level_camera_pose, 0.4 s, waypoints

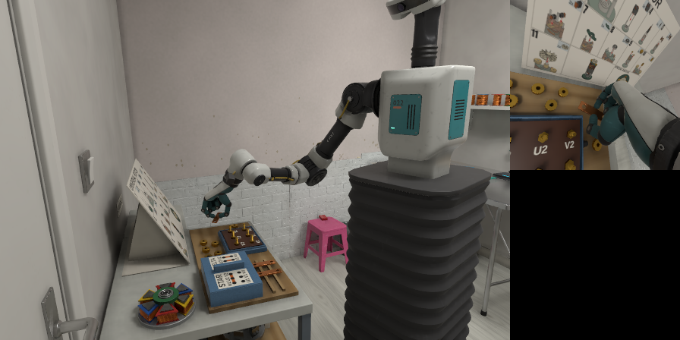R -143 416 1054, 4 100 1, -98 4 19, 6, tips 18 32 107, 18 60 108, 6 45 63, -10 42 56, -22 42 51. Base. Camera 493, -1 23 97, 100 3 0
R464604513504600501402504519006t500500500i500500500m500500500r500500500l500500500 B500500500

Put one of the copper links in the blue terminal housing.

R471604512505600501420504441000t500507497i501493497m500499500
